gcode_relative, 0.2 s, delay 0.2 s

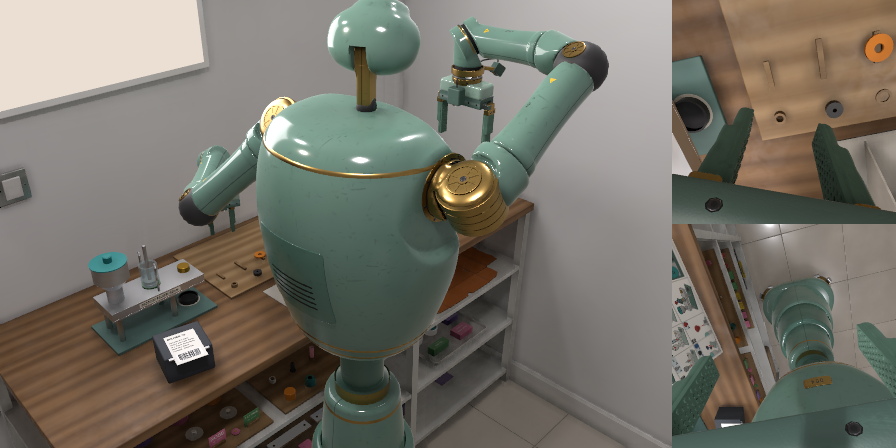R 347 26 551, 0 0 -100, 0 -100 0, 110. L 73 649 170, -1 -1 -100, 91 -42 0, 48. Base. Camera -807 -840 1113, 58 66 -48, 74 -67 -3

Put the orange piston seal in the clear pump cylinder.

T2 G91 G1 X39.6 Y4.3 Z-34.5 A0.2 B-0.1 C4.6 S47.9
